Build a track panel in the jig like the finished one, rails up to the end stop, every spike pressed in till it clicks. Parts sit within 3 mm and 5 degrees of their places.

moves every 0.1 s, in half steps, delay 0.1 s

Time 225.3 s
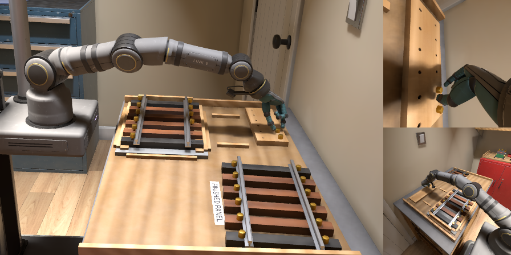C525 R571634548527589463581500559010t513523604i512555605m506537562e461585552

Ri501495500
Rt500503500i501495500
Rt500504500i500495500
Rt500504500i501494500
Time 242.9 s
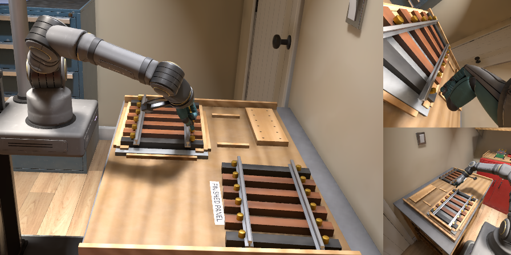C525 R508623516527596511517484597000t518537567i515540604m505537563e422570513

R507498496523512537500
R507500496524510535500
R505504497522508531500
R505508497519508526500
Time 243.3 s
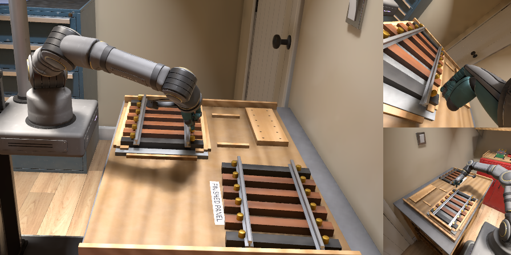C525 R508623516510597521526477594000t518537567i515540604m505537563e430577513

R503516498513506518500
R502524499
R501530497
R499534498
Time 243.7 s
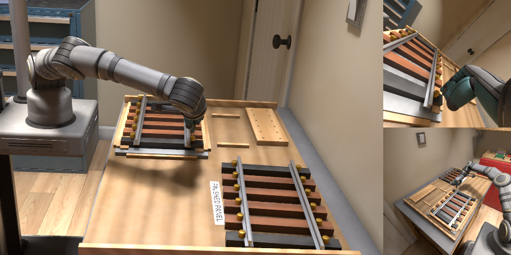C525 R508626515502596528531473591000t518537567i515540604m505537563e433581513

R499532498
R499526498
R500524496
R500518496
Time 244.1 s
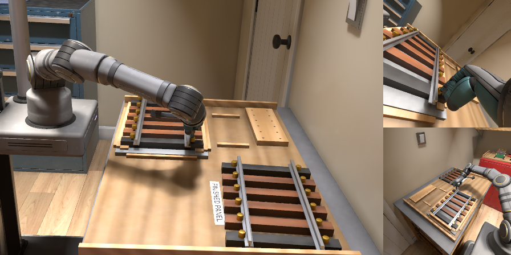C525 R508629515502596529532472591000t518537567i514540605m505537563e433582512

Ri500501500
hold
Ri500499500
hold
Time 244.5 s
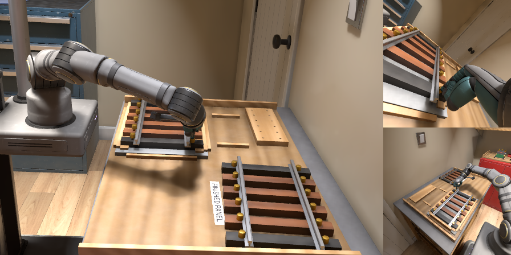C525 R508629515502596529531472591000t518537567i514542605m505537563e433583512

hold
R500498500
R500482504
R502474529i501497499
R500470557
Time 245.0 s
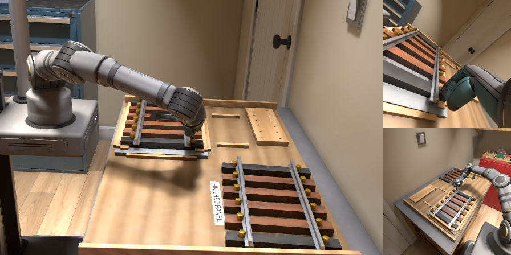C525 R508627515502596528532473591000t518537567i514541605m505537563e433581513

R501480577
R499492578i500501500e474464504
R500504561
R500512538
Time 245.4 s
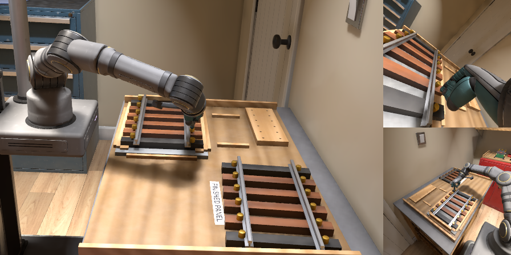C525 R508625527502596528532473591000t518537567i515540604m505537563e429575514

R499520517i500498500
R499526506
R500526500
R499528498
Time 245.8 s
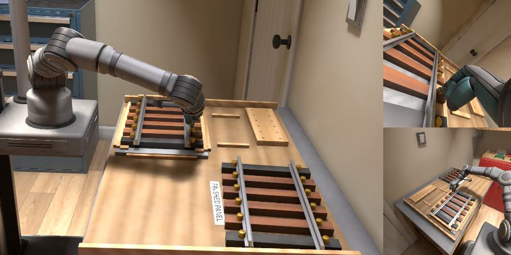C525 R508627529502596528531472591000t518537567i515539604m505537563e429575513

R500528496i499502501
R500526493
Ri499505502
hold
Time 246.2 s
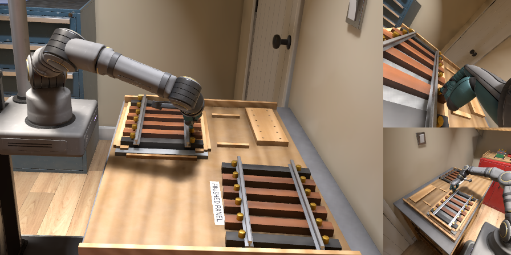C525 R508628529502596529531472591000t518537567i515539604m505537563e429576513

hold
Ri499503501
hold
Ri499503501
hold
R504526500
R506528501
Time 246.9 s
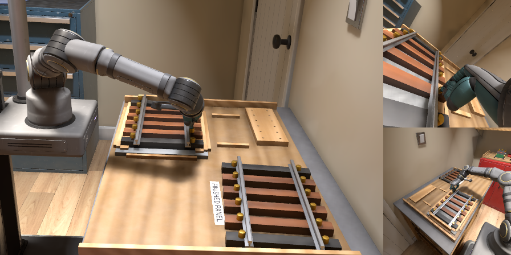C525 R508628528502596529531472591000t518537567i514540605m505537563e429576513

hold
R507528500
R507526500
hold
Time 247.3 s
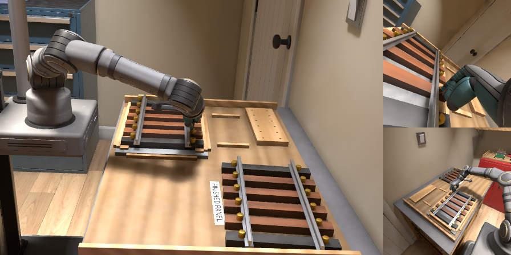C525 R508629529502596529531472591000t518537567i514541605m505537563e429577513

hold
R504500500i500501500
R505484504
R504474528
R498470558i500499500
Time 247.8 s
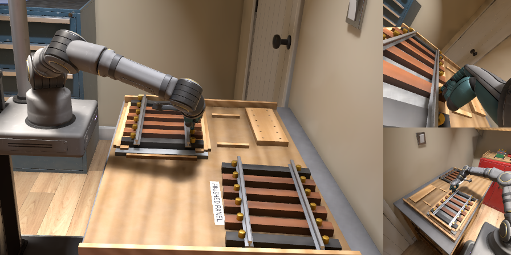C525 R509628529502596528531473591000t518537567i514542605m505537563e429575514

R494480577
R495494579
R497506559
R497514537
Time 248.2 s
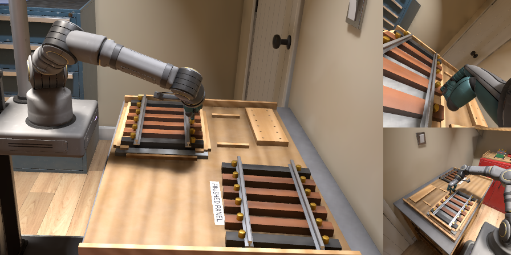C525 R508625541502596528531473591000t518537567i514541605m505537563e427570516

R499520517
R500524507
R500526500
R501528497
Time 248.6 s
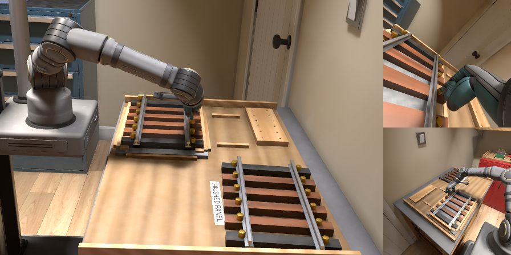C525 R508627544502596528531472591000t518537567i514541605m505537563e427570516

R501530494
R500528493
R500528493
Ri500497499
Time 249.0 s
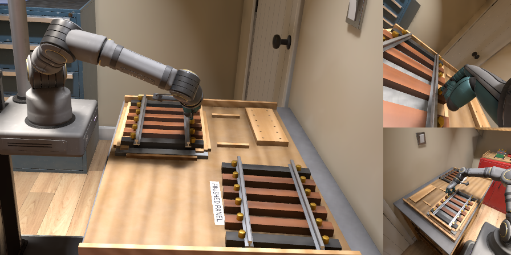C525 R507628543503596529531472591000t518537567i514543605m505537563e427570515

hold
Ri501495499
Ri501494498
Ri501493498
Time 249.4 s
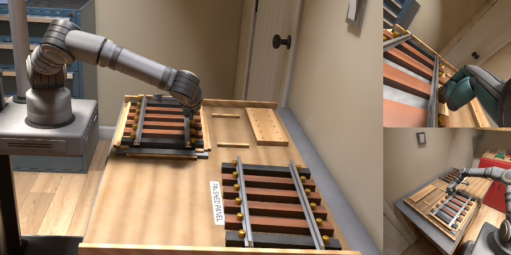C525 R507628543503596529531471591000t518537567i514544606m505537563e427571515

Ri501496499
hold
Ri501497499
R502520496i500496499
R501520494i500495498
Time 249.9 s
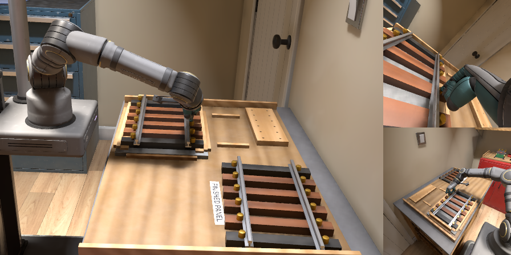C525 R507629543502596529531472591000t518537567i514541605m505537563e427571515

hold
R503520493
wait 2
R502496492
R502474492
R503470493
Ri500501500
